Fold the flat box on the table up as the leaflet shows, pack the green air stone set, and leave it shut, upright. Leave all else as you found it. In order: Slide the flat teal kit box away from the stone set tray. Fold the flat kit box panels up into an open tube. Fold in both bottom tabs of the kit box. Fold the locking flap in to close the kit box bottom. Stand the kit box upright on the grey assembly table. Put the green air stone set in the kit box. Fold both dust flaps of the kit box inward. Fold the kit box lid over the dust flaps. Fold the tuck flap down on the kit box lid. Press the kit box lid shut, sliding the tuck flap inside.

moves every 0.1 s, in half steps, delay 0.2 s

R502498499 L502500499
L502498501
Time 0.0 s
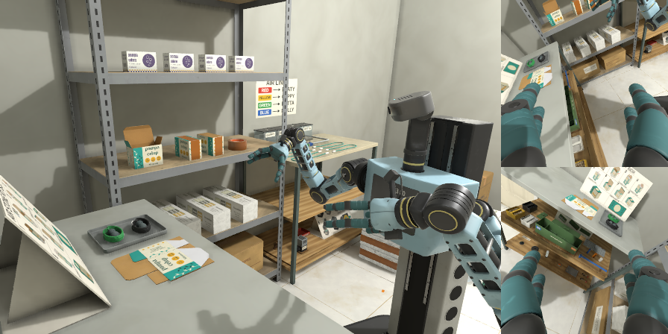C516 R511591566441545433420457542111t519434631i519566631m481566631r481434631e580632614 L555581429448544573585532541112t519566631i519434631m481434631r481566631e632616387

R502492499e500492500 L502492501e500492500
R502484501e500484500 L502482501e500484500
R502472501e500474500 L502472499e500474500
R502464501e500464500 L502464499e500464500
R502454499e500456500 L502456499e500456500
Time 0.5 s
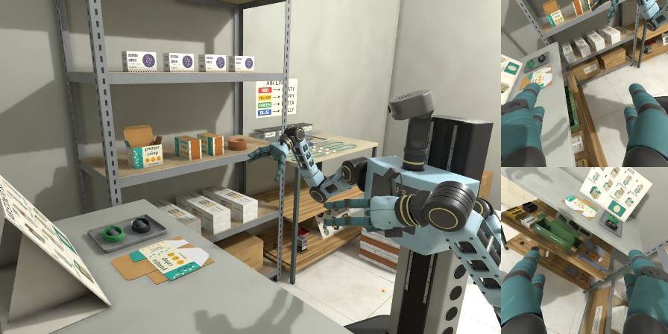C516 R511590566441545433420457542111t519434631i519566631m481566631r481434631e580631614 L555580429448544573585531541112t519566631i519434631m481434631r481566631e632615387

R502446499e498448501 L502446499e498448501
R502438499e497440503 L502438499e496442499
R502434499e495438503 L502434501e494440500
R502436501e497438503 L502436501e496442499
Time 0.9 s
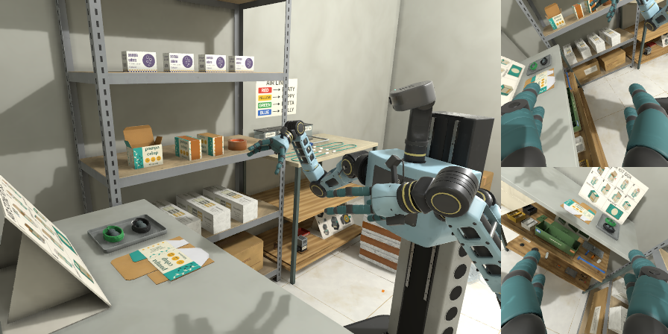C516 R511582566441545433420457542111t519434631i519566631m481566631r481434631e580624614 L555572429448544573585532541112t519566631i519434631m481434631r481566631e632608387

R502442501e498442501 L502442501e498444501
R502442501e500444500 L502442499e498444501
R502442499e500444500 L502442499e500444500
R502440499e500442500 L502442499e500442500
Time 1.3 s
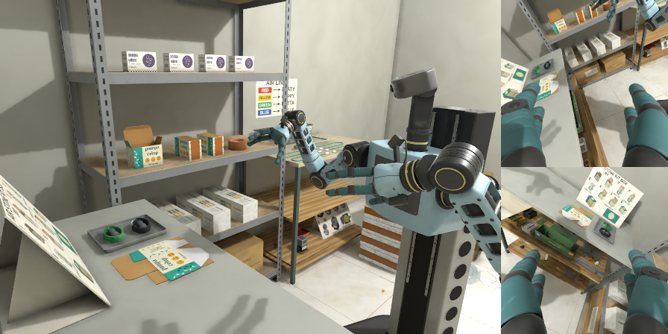C516 R511571566441545433420457542111t519434631i519566631m481566631r481434631e580614614 L555562429448544573585532541112t519566631i519434631m481434631r481566631e631598387

R502440499e500442500 L502442499e500442500
R502440499e500442500 L502442499e500442500
R502444499e502444499 L502442499e500444500
R502442499e500444500 L502442501e500444500
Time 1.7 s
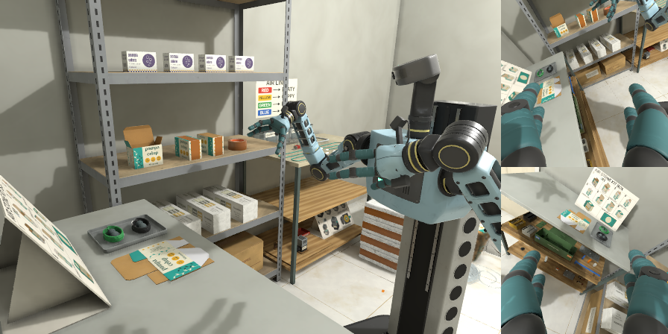C516 R511562566441545433420457542111t519434631i519566631m481566631r481434631e580604614 L555552429448544573585531541112t519566631i519434631m481434631r481566631e631589387

R502444501e502444499 L502444501e500444500
R502442501e500442500 L502442501e500444500
R502444501e500444500 L502444499e500444500
R502444499e500446500 L504444499e500446500
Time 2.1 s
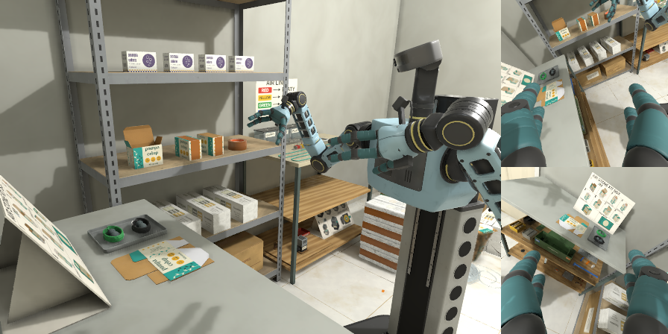C516 R511554566441545433420457542111t519434631i519566631m481566631r481434631e580595614 L555544429448544573585532541112t519566631i519434631m481434631r481566631e631579387

R502442499e498444501 L502444499e500446500
R502444499e500444500 L502444501e500446500
R502442501e500444500 L502442501e498444501
R502444501e502446499 L502444501e500444500
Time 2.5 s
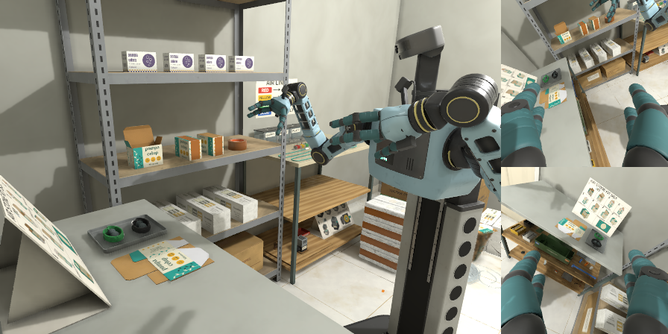C516 R511543566441545433420457542111t519434631i519566631m481566631r481434631e580586614 L555534429448544573585532541112t519566631i519434631m481434631r481566631e631570387

R502442501e500444500 L504442499e500444500
R502442499e500444500 L502444499e500444500
R502442499e500444500 L502442499e500444500
R502444499e500444500 L502444499e500444500
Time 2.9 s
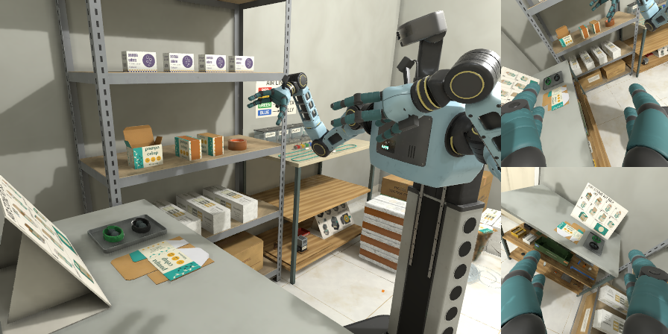C516 R511535566441545433420457542111t519434631i519566631m481566631r481434631e580577614 L555526429448544573585531541112t519566631i519434631m481434631r481566631e631561387

R504444499e502446499 L502444501e500446500
R504444501e502444499 L504444501e500446500
R504440501e500442500 L504440501e498444501
R502440501e498440501 L504440499e498442501
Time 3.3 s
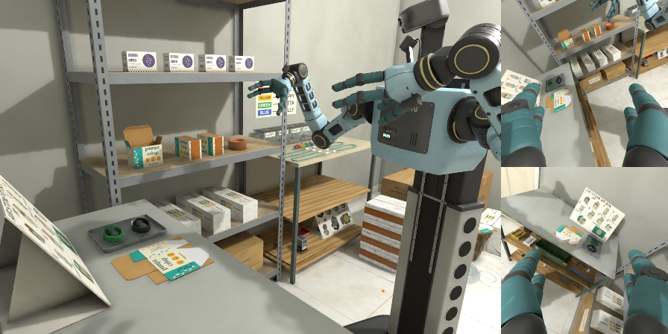C516 R511525566441545433420457542111t519434631i519566631m481566631r481434631e580568614 L555515429448544573585531541112t519566631i519434631m481434631r481566631e631552387

R502442499e500442500 L502442499e500442500
R502442499e500442500 L502442499e500442500
R502444499e502444499 L502444501e502444499
R502448499e504448499 L502448501e502446501
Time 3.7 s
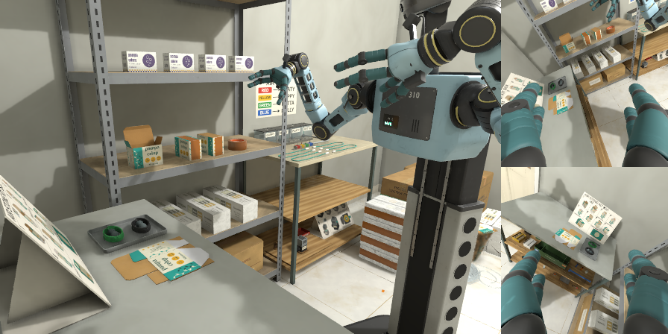C516 R511516566441545433420457542111t519434631i519566631m481566631r481434631e580558614 L555506429448544573585532541112t519566631i519434631m481434631r481566631e631542387

R502456501e507454496 L502456501e506452500
R502466501e505466497 L502466499e504464501
R502476501e503476497 L502476499e502476501
hold
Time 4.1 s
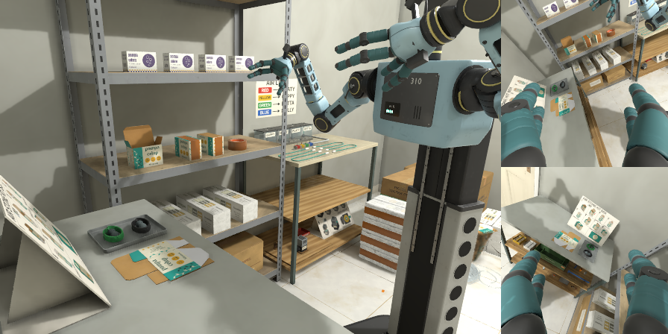C516 R511508566441545433420457542111t519434631i519566631m481566631r481434631e580549614 L555498429448544573585531541112t519566631i519434631m481434631r481566631e632534387

hold
hold
L504498501
hold
hold
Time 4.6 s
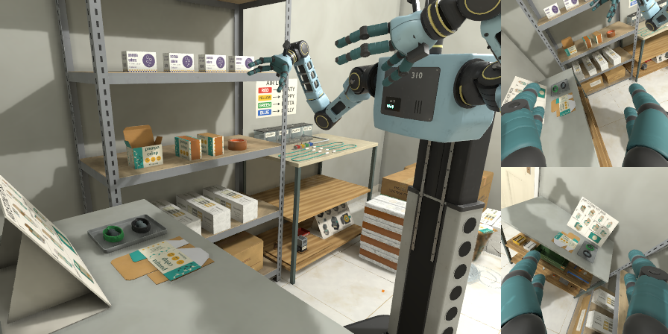C516 R511506566441545433420457542111t519434631i519566631m481566631r481434631e581547613 L555496429448544573585531541112t519566631i519434631m481434631r481566631e632530387

hold
R502500499
R497504497
R488516493502498499500e494506493
R476532488506494498500e488512487
R463552479510490499500e482518480
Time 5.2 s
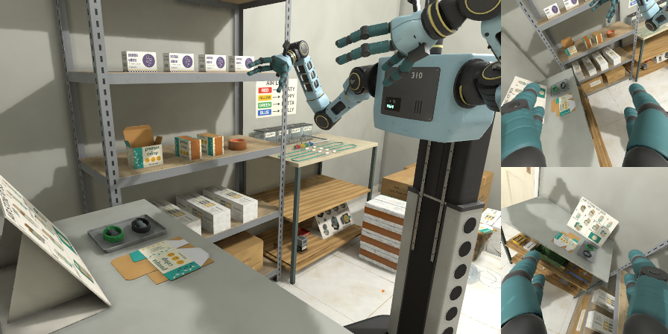C516 R510506566441545433420457542111t519434631i519566631m481566631r481434631e581547613 L555496429448544573585531541112t519566631i519434631m481434631r481566631e632530387

R454572465514486498500e478524473
R445592448518482499500e472528464
R442610430523476500500e467532455
R445628407529468501500e461534446
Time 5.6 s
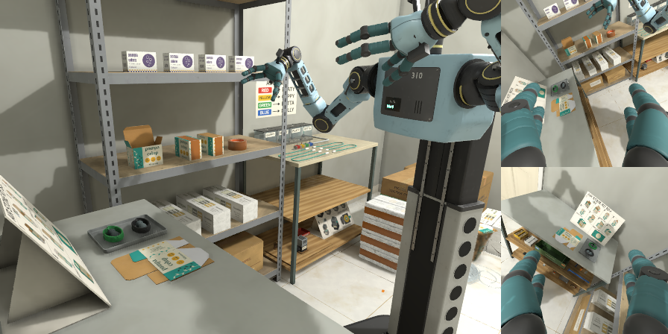C516 R504515562445549432417455534111t519434631i519566631m481566631r481434631e578549611 L555496429448544573585532541112t519566631i519434631m481434631r481566631e632530387

R453640384536460503500e457532439
R465650360541452508500e453530430
R481654340547444513500e451528424
R499654324552434517500e449524416
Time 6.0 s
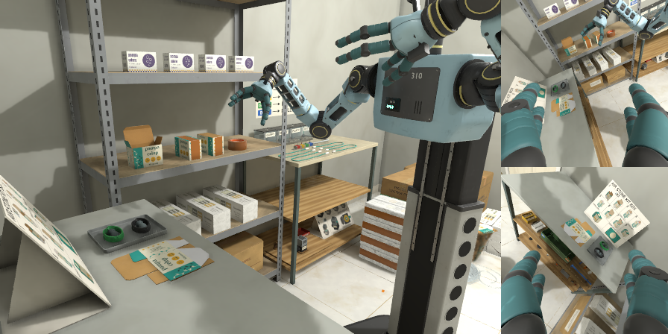C516 R495536547458560432413452511111t519434631i519566631m481566631r481434631e572554603 L555496429448544573585532541112t519566631i519434631m481434631r481566631e632530387

R520650317558426524500e448518412
R541642316561420529500e449512410
R555632324563414535500e452506411
R567620338563410541500
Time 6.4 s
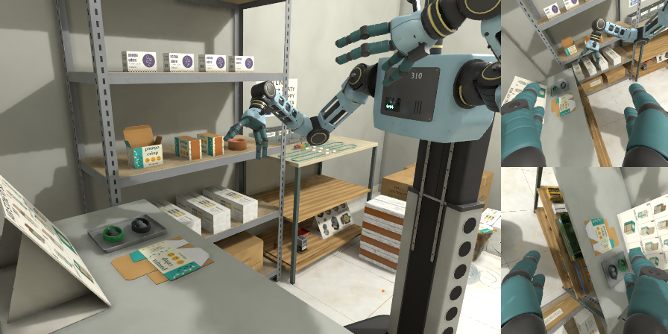C516 R495562518475576441423447464111t519434631i519566631m481566631r481434631e564558590 L555496429448544573585531541112t519566631i519434631m481434631r481566631e632530387

R570608356562410546500
R569594376560410548500
R564582398558414549500
R557568417554420548500e473484435
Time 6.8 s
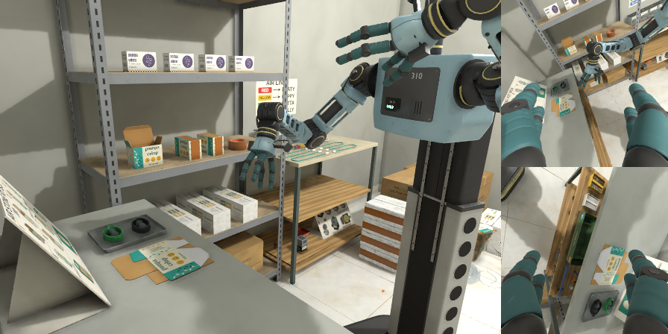C516 R503581495482589458458454422111t519434631i519566631m481566631r481434631e557559576 L555496429448544573585531541112t519566631i519434631m481434631r481566631e632530387

R547556436549430543500e475482444
R535544454541440539500e480482454
R527532468533450533500e485486465
R519522478525462524500e489490474 L501498504
